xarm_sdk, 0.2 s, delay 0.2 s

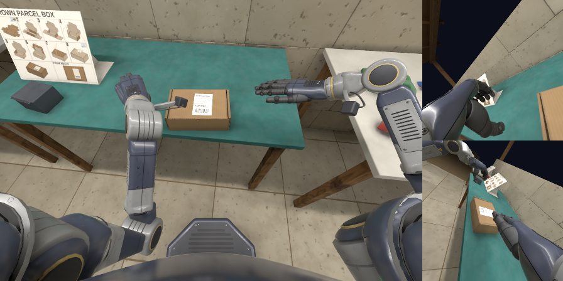R 469 -226 953, 6 21 -98, 54 82 21, 30, tips 56 104 74, 27 144 97, 4 153 102, -18 144 97, -40 123 85. L 522 226 974, 53 27 -81, -73 -35 -59, 60, tips 15 -9 125, 21 -84 126, 4 -84 125, -12 -85 122, -28 -87 109. Base. Head 0 58. Camera 102 -1 1368, 53 0 -85, 0 -100 0
right.set_servo_cartesian([469.4, -226.3, 953.3, 168.0, -4.0, 147.4])
right.set_gripper_position(263)
right.move_thumb(55.7, 103.8, 74.2)
right.move_index(26.8, 143.8, 97.0)
right.move_middle(4.4, 153.2, 101.9)
right.move_ring(-17.7, 144.4, 97.1)
right.move_little(-40.3, 123.1, 85.0)
left.set_servo_cartesian([521.7, 226.4, 974.4, -143.7, 0.9, -63.8])
left.set_gripper_position(531)
left.move_thumb(14.8, -9.3, 124.6)
left.move_index(20.8, -84.2, 125.6)
left.move_middle(4.0, -84.2, 125.2)
left.move_ring(-12.3, -84.8, 121.7)
left.move_little(-27.8, -86.6, 109.2)
base.move(0.0, 0.0, 0.0)
head.move(0.0, 57.9)

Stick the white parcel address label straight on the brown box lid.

right.set_servo_cartesian([411.6, -286.0, 992.2, 169.6, -4.8, 138.2])
right.set_gripper_position(259)
right.move_thumb(55.5, 103.7, 74.8)
right.move_index(26.7, 143.0, 97.8)
right.move_middle(4.4, 152.7, 102.4)
right.move_ring(-17.1, 144.7, 97.9)
right.move_little(-40.3, 123.2, 84.9)
left.set_servo_cartesian([519.3, 250.8, 982.3, -140.1, 0.3, -60.8])
left.set_gripper_position(532)
left.move_thumb(14.8, -9.7, 124.5)
left.move_middle(4.0, -84.7, 125.1)
left.move_ring(-12.3, -85.3, 121.7)
left.move_little(-27.6, -86.3, 109.4)
base.move(0.1, -0.1, 0.0)
head.move(-0.1, 57.9)
